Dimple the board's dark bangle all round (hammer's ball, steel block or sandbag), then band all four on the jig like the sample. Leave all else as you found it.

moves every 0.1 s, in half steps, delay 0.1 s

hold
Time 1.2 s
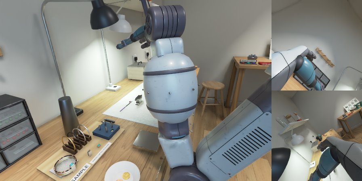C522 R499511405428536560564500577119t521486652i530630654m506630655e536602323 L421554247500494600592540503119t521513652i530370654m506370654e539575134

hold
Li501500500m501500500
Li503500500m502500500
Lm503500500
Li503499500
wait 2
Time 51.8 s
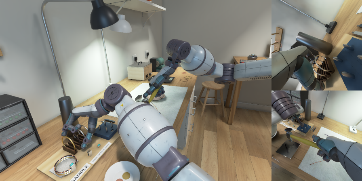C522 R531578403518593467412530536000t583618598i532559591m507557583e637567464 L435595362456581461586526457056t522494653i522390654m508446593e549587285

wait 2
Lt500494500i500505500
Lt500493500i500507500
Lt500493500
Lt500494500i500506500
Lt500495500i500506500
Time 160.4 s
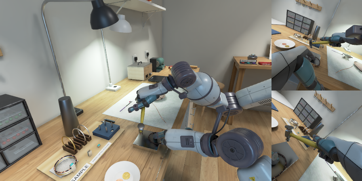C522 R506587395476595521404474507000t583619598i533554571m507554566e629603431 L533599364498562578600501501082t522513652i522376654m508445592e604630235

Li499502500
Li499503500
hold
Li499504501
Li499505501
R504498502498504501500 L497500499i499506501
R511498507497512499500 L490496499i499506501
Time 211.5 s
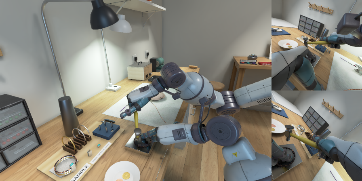C522 R495588387473595514404474489000t583619598i533554571m507554566e624599428 L522599370478562575596500528086t522513652i522369652m508445592e604636256

hold
hold
Li499494496
hold
hold
Li499494496
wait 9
R511414517457498503500 L502494503
R522344531422498507500 L503488505500498500500i499495497
R522356531432498508500 L506490506i499495497
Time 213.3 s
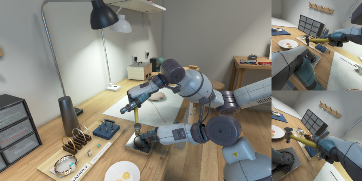C522 R495584387473596507404473490000t583619598i533554571m507554566e624599428 L522599370478562575596500529086t521513652i521368652m508445592e604636257

R511464510476498503500 L506502506i500499500
R491616489536500501500e534530505 L501508502i501502501
R481732481579500502500e559558500 L498508501
R489722483575498503500e555556494 Li501503501
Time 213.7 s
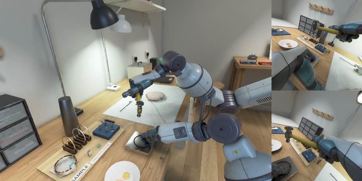C522 R497573390469594488405468495000t583618598i533554571m507554566e625600429 L523599371477562575596500529087t521513652i521368652m508445592e605636258

R497610492
R500482496506502498500
R498428489496506490500 Li500503501
R495414489496504490500 L497504499501500497500
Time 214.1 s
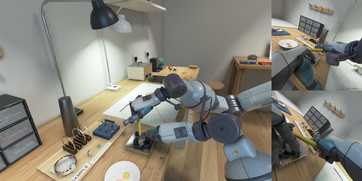C522 R496596389469594515405471487000t582620597i532554571m507554566e631606428 L523599371477562575596500529086t521513652i522369652m508445592e605636258

R498446494 Li499503501
hold
hold
R499500498 Li498503500
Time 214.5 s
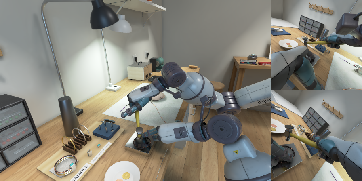C522 R496587388473595514404474488000t583619597i532554571m507554566e624600427 L523599371477562575596500530085t521513652i523370653m508445592e605636258

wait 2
R500498500
hold
Li498505501
Li498507502
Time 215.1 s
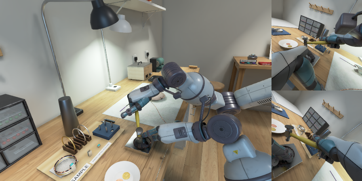C522 R496587388473595514404474488000t583619597i532554571m507554566e624600427 L523599371477562575596500530085t521513652i522371652m508445592e605636258

Li498509502
Li499509502
Li499509502
Li499509502
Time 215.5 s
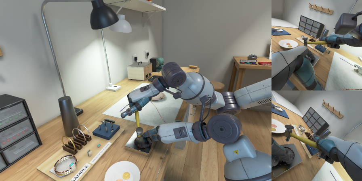C522 R496587387473595514404474488000t583619597i532554571m507554566e624600427 L523599371477562575596500530082t521513652i522376654m508445592e605636258

Li499509502
Li499508502
hold
hold
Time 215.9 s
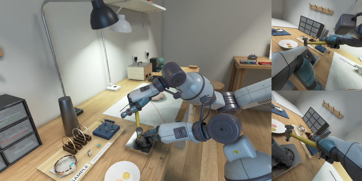C522 R496587387473595514404474488000t583619597i532554571m507554566e624600427 L523598371476562575595500530080t522514651i522382655m508445592e605636258

hold
Li499502500
Li498501500
Li498500499
Li498500499
Li498499499
Li498500500
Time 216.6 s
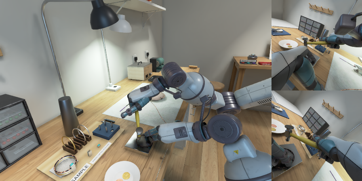C522 R496587387473595514404474488000t583619597i532554571m507554566e624600427 L523598371476562575596500530079t522514651i522383655m508445592e605636258

Li498502501
Li499501500
hold
Li499500499
Li498500500
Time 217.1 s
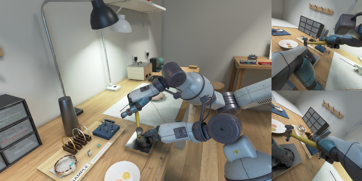C522 R496587387473595514404474488000t583619597i532554571m507554566e624600427 L523598371477562575596500530080t522514651i522382655m508445592e605636258

Li498502500
Li498501500
R499500498 Li498502500
hold
Li499503501
hold
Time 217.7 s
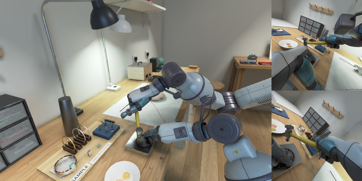C522 R496587387473595514404474488000t583619597i532554571m507554566e624600427 L523598371477562575596500530080t522514651i522381655m508445592e605636258

hold
hold
Li498502500
hold
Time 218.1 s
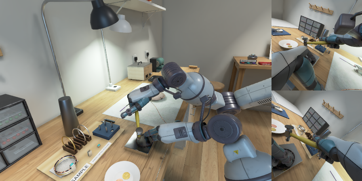C522 R496587387473595514404474488000t583619597i532554571m507554566e624600427 L523598371476562575596500530080t522514651i522381655m508445592e605636258

Li498501500
hold
Li498501500
hold
Li499500499
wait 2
Li498501500
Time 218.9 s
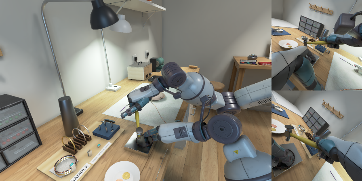C522 R496587387473595514404474488000t583619597i532554571m507554566e624600427 L523599371477562575596500530081t522514651i522380654m508445592e605636258

Li499503501
Li499504501
hold
hold
hold
Li498504501
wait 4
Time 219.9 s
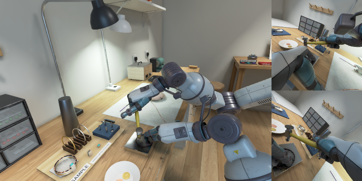C522 R496587387473595514404474488000t583619597i532554571m507554566e624600427 L523598371476562575595500530080t522514651i522381656m508445592e605636258

Li499502500
hold
Li499501500
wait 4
Li499501500
hold
hold
Li498501500
hold
hold
hold
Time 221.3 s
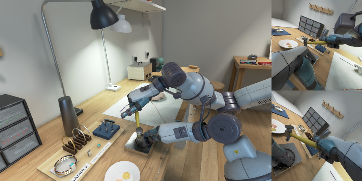C522 R496587387473595514404474488000t583619597i532554571m507554566e624600427 L523599371477562575596500530081t522514651i522379655m508445592e605636258

hold
Li499501500
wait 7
Li498502500
hold
hold
hold
Li499503500
hold
Li499504501
hold
